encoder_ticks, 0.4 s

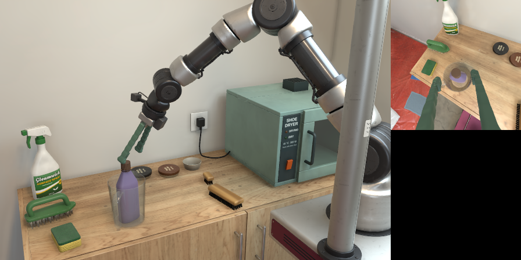R joints -22 36 27 99 -47 22 -140, 541 431 244, 38 33 -86, 64 -77 -1, 77. Torso joints 299. Camera -530 727 719, 85 -41 -34, -43 -90 0
1802,2461,2360,3178,1511,2300,461,77,299

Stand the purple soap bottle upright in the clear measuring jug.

1867,2389,2440,3209,1566,2353,413,77,299
